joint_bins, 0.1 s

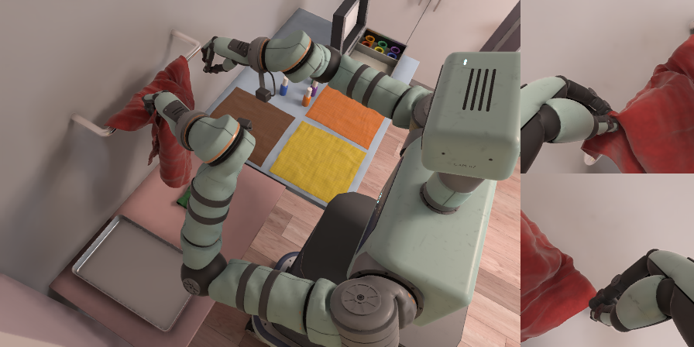R joints 78 32 -31 115 69 -130 100, 539 -55 431, 52 4 -85, 85 7 52, 0, tips 12 35 104, 19 41 105, 4 44 105. L joints 66 20 -7 119 65 -131 72, 538 107 431, 50 -11 -86, -84 18 -52, 0, tips 15 -50 101, 18 -61 105, 3 -57 104. Torso joints 268. Base. Camera 219 419 969, 16 -49 -86, -87 -48 11

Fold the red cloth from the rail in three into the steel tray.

129 128 129 124 128 130 126 102 128 119 127 127 135 128 128 135 128 128 128 128 128 128 128 128 0 128 128 128 128 128 128 128 128 128 128 128 128 128
